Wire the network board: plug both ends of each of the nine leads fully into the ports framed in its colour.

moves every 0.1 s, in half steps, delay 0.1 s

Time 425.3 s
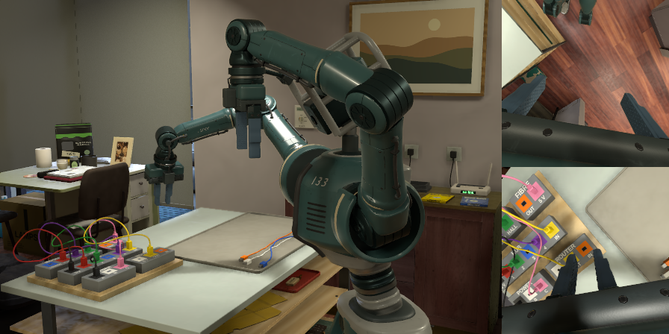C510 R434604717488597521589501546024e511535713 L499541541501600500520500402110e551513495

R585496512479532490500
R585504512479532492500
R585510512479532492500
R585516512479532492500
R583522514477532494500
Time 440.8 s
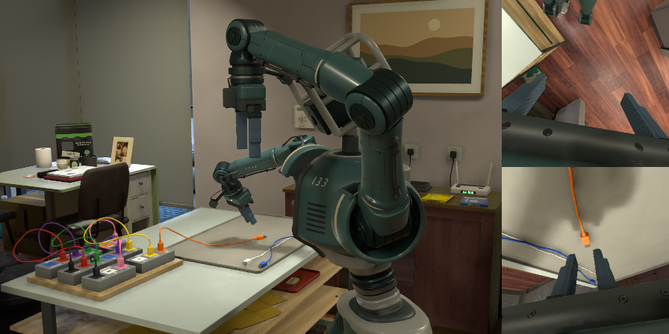C510 R502637773543587526448500585024e545567731 L499541542500600500520500402110e551513495

Re508520501
Re504524502
R500500500e508524501
Re506522501
hold
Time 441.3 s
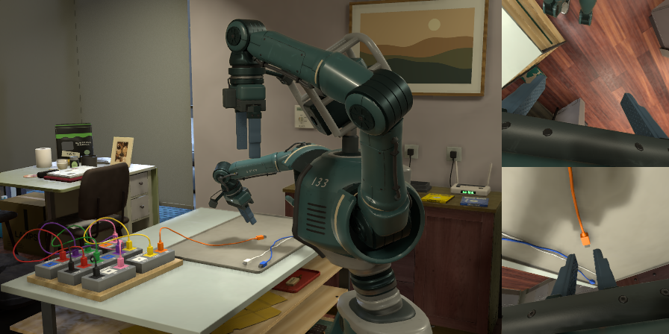C510 R502637773543587526448500585024e546573731 L499541542500600500520500402110e551514495

hold
hold
hold
R507510507505500490504
R515520512512500483500
R519526514514500479500
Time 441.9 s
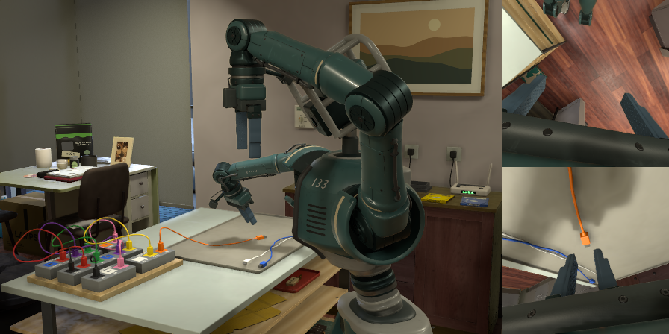C510 R503637774545585527448500585028e546575731 L499541542500600500520500402110e551514495

R519530514514502475500
R515534512514502475500
R513536511516502475500
R511532509514500479500
R508526505510500485500
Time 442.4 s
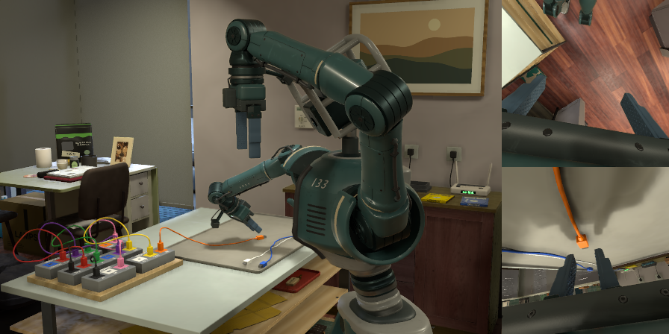C510 R507646777563568537449500586028e535575731 L499541542500600500520500402110e551514495

R504518502
R502514502500500498500
R502508500
hold
R500500500
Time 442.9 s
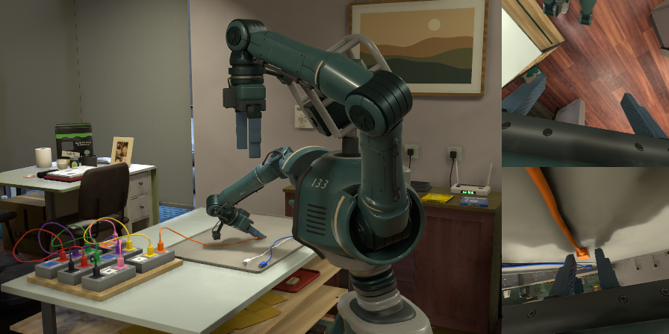C510 R508651778568562540449501586028e529577730 L499541542500600500520500402110e551514495

hold
R500500500500500500472
hold
hold
hold
hold
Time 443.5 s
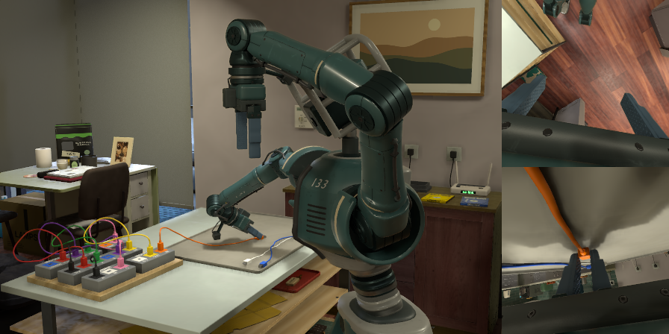C510 R508651778568562540449501586015e529577730 L499541542500600500520500402110e551514495

hold
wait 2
R491476489497504508500
R480452476492508515500
R471440471488512523500
R463442472483514528500
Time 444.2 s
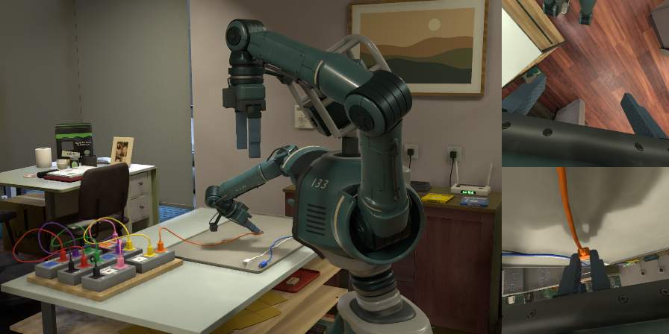C510 R505644775564569535453500588014e533575730 L499541542500600500520500402110e551514495

R456444474483514530500
R452446473485516531500e514508501 Le500498500
R446450473487516531500
R440452474487516531500
R434454475489516531500
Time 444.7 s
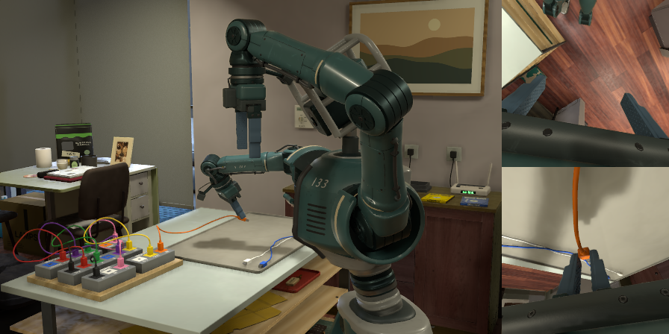C510 R492629767543589516466500594014e538576731 L499541542500600500519500402110e551514495

R430456475491518533500
R426458475491518533500
R424460476491518533500
R418462476493518533500
R414464474495518534500
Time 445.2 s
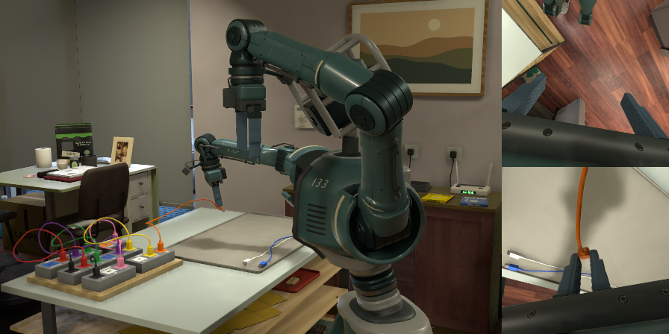C510 R472617761515599502482501598014e533575730 L499541542500600500520500402110e551514495

R410466473497518532500
R408468473497520532500
R400470470499520532500
R396470470501522532500
R394474470501522532500
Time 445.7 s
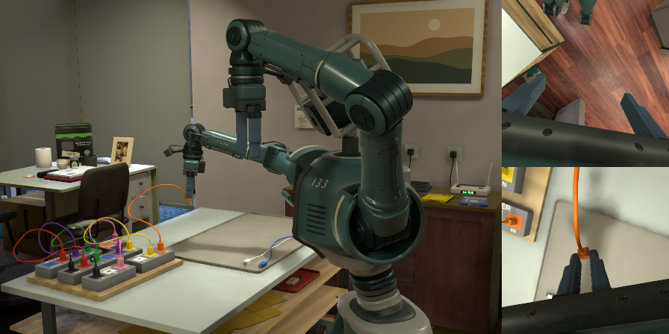C510 R446608754485599500501500600014e524574729 L499541542500600500520500402110e551514495

R393480467501522530500e459488484
R391486467503522526500e456486482
R391490465506522525500e450486477
R393498463506522523500e444490472
R395504462506522523500e441492470
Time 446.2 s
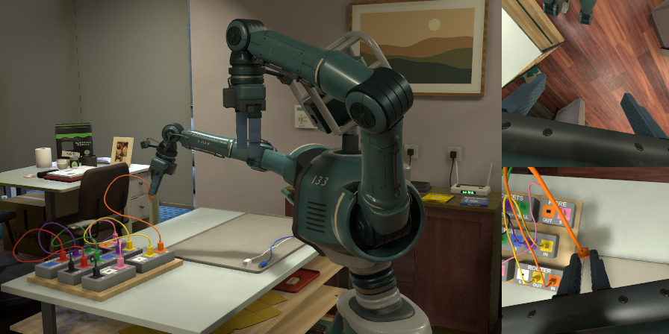C510 R416603745461592509522500598014e510570724 L499541542500600500520500402110e551513494

R399514460506522519500
R403528460506520517500
R414546459507520515500
R425562461507522513500
R445582466505522511500
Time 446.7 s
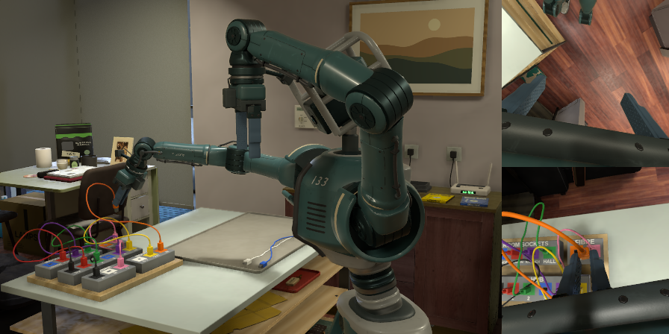C510 R390611735450584522541500591014e493571714 L499541542500600500520500402110e551513495

R462592474505520509500
R481582488505516507500
R492560495504510502500
R500532500500506500500
R500510500500502500500
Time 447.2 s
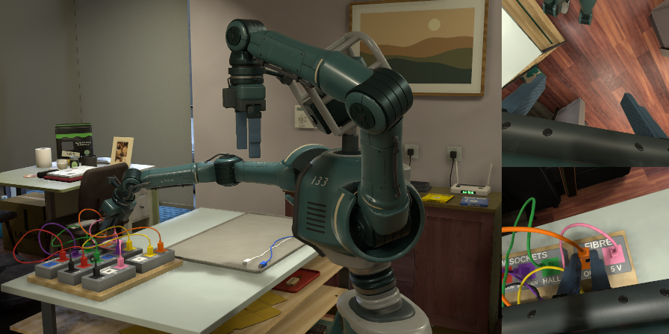C510 R383630730450580533554499584014e485578706 L499541542500600500520500402110e551513495

hold
hold
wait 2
R504510498
R506518497
R504520498
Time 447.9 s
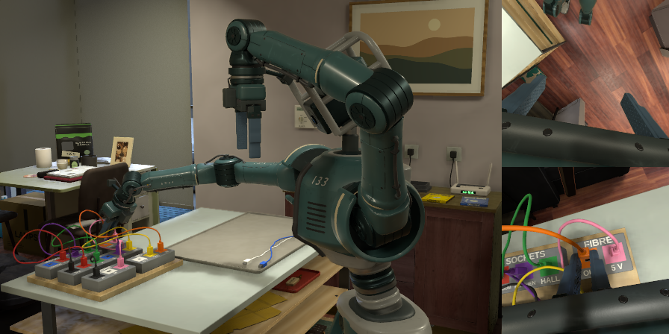C510 R383632730450580533554499584014e485579706 L499541541500600500520500402110e551513495

R502516500
R500516500
R500518500
R500524500498500498500
R500534500496500496500
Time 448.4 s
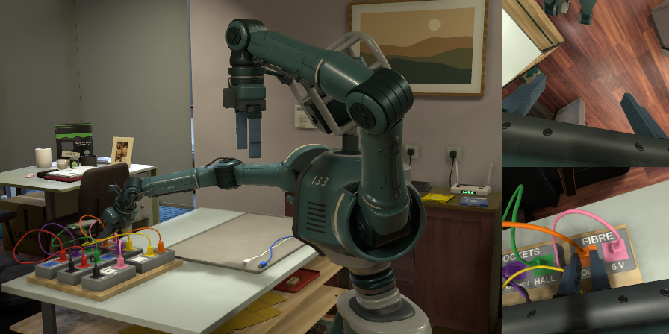C510 R383636730449580533554500584014e485580706 L499541541500600500520500402110e551513495

R500544500497500494500
R500554500497498492500
R500548500
hold
hold
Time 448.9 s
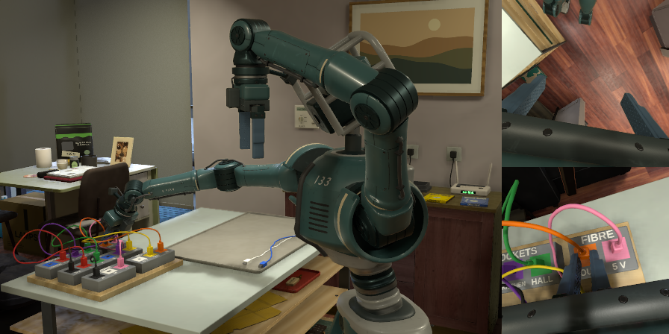C510 R383638730449579533554501584014e484582704 L500541541500600500519500402110e551513494

R500532500497500492500
R500516500499500494500
R500506500500500496500
R500498500
hold
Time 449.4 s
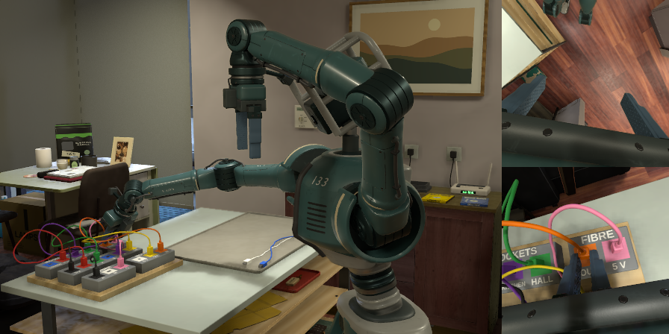C510 R383638730449580533554500584014e485582706 L499541542500600500520500402110e551513495

R500498498500500500500
hold
hold
hold
R500498500500500500510
hold
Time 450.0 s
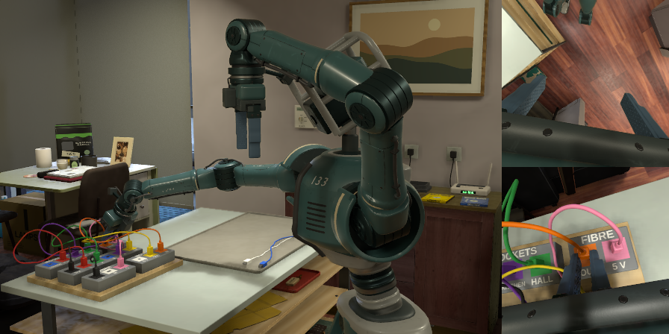C510 R383638730450580533554500584014e485581706 L499541542500600500520500402110e551513495

hold
R502500500
R504486498
R511460495498502498500
R523436490495510493500e512464517
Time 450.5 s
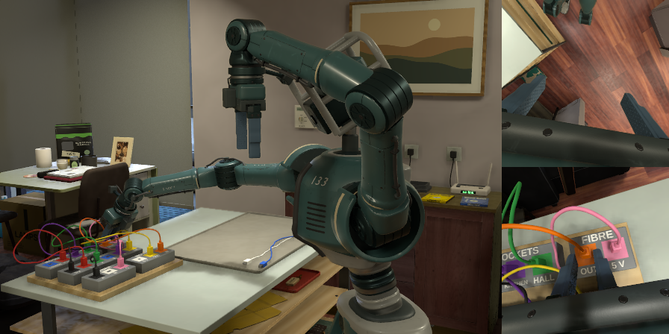C510 R384635729450580533555500584024e486581706 L499541542500600500520500402110e551513495

R539416488491522487500
R556414485488528481500
R570420485484530480500
R582432486484532482500
R592444487484532482500
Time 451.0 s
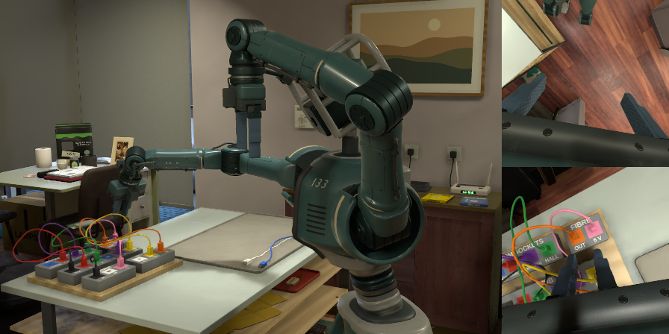C510 R398614725468589532571500570024e490571711 L499541541500600500520500402110e551514495

R600456486481530484500
R604466484479530486500
R606476486479532486500
R606484486479532486500
R608490486479530488500
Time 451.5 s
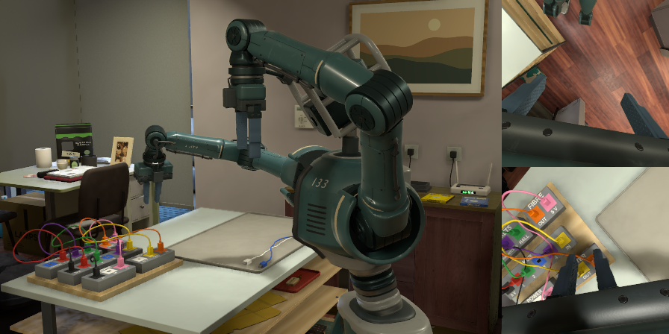C510 R425604721488597522588501547024e502569720 L499541542500600500520500402110e551514495

R610498487477530488500
R610504487477532490500
R610508489477532492500
R610514489475530493500
R608518488475530493500
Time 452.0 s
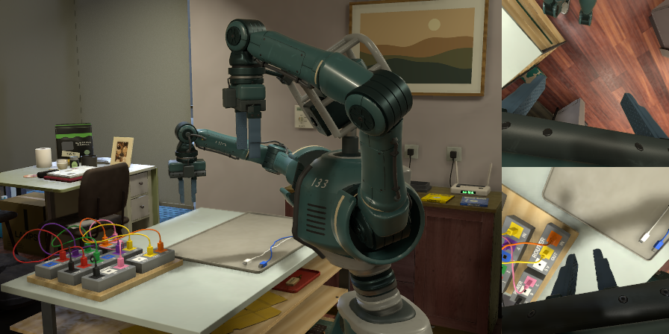C510 R455604717499600503598501520024e522573729 L499541542501600500520500402110e551514495

R608524488476532496500
R606530486476532498500
R604534486474530499500e625514492
R602538488474530499500e634496481
R597546489476530502500e634496469
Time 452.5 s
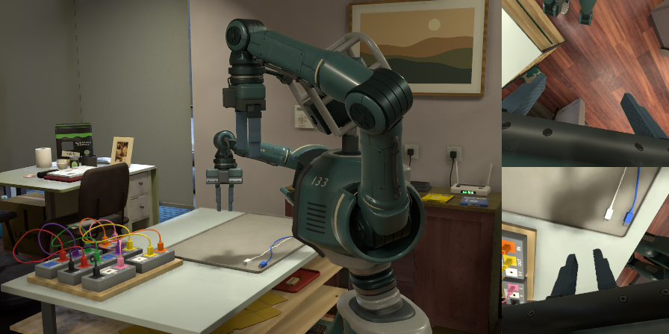C510 R483612713498598480600501492024e553580730 L499541542500600500519500402110e551513495

R592552489478530504500e627514456
R584558488478530504500e614530447
R575568489477528506500e602530440
R559570490481526506500e578530443
R537558492485520505500e552512459
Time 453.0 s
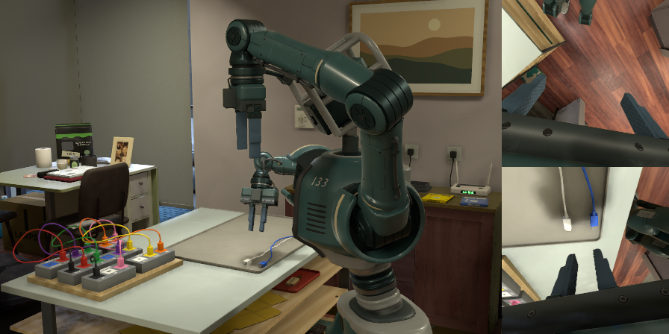C510 R506629709485591462593500464024e586584717 L499541542501600500520500402110e551513495

R521550492488516503500e530446483
R513546495492512503500e517424496
R508540499494512503500e504454498
R502524500e504484498
Re502494500
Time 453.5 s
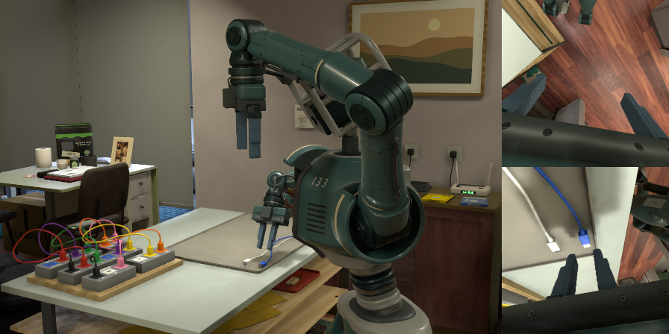C510 R511641708476587456588500452024e594575711 L499541541500600500520500402110e551513495

R500500500500500500500
hold
R500500500
R498504498494500503500
R497508494483498508500e498512502
R497512492477498512500e498512502
